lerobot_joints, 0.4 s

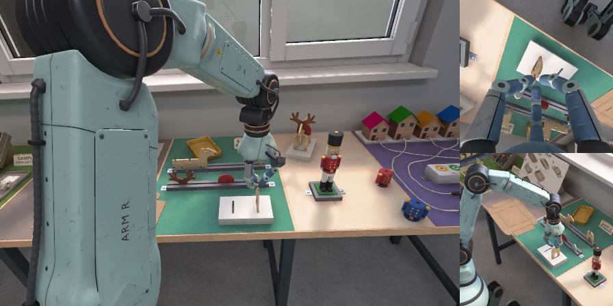R joints 36 6 106 9 57 -122, 369 -244 116, 1 -1 -100, 14 99 -1, 12, tips 0 -13 147, 12 7 147, -12 7 146. Torso joints 61. Base. Camera -144 -137 537, 84 -6 -53, -11 -99 -5
{"j1.pos": 35.9, "j2.pos": 6.3, "j3.pos": 105.8, "j4.pos": 9.4, "j5.pos": 56.6, "j6.pos": -122.0, "grip.pos": 8, "thumb_x.pos": 0.0, "thumb_y.pos": -13.3, "thumb_z.pos": 146.5, "index_x.pos": 12.5, "index_y.pos": 7.3, "index_z.pos": 146.6, "middle_x.pos": -12.1, "middle_y.pos": 6.8, "middle_z.pos": 146.5, "t1.pos": 60.6, "forward.pos": 0.0, "left.pos": 0.0, "turn_left.pos": 0.0}

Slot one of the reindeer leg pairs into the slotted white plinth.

{"j1.pos": 35.9, "j2.pos": 6.3, "j3.pos": 105.8, "j4.pos": 9.4, "j5.pos": 56.6, "j6.pos": -122.1, "grip.pos": 0, "thumb_x.pos": 0.0, "thumb_y.pos": -5.8, "thumb_z.pos": 146.5, "index_x.pos": 7.4, "index_y.pos": 3.7, "index_z.pos": 146.6, "middle_x.pos": -7.0, "middle_y.pos": 4.3, "middle_z.pos": 146.4, "t1.pos": 60.6, "forward.pos": 0.1, "left.pos": 0.0, "turn_left.pos": 0.0}
